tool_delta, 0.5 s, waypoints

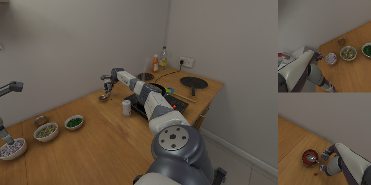R -247 493 753, -14 98 -12, -66 0 75, 20, tips 15 29 124, 24 64 126, 6 64 125, -10 40 66, -21 39 60. L -469 331 244, 0 100 0, 89 0 -45, 96, tips 15 12 123, 21 -106 124, 4 -106 125, -13 -107 122, -28 -104 102. Base. Head -63 33. Camera 1343, 0 55 84, 100 0 0

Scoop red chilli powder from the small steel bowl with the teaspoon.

R498499514500500500501t500501500i500500500m500500500r500500500l500500500 L500500500 B500500500
